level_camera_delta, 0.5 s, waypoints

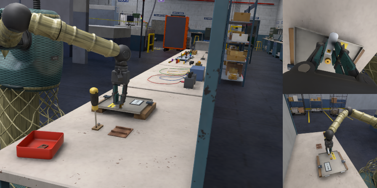R -84 384 1389, 0 100 -1, -96 0 27, 23. Camera 466, 2 24 97, 100 -7 0

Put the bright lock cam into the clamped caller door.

R500507500500500500477
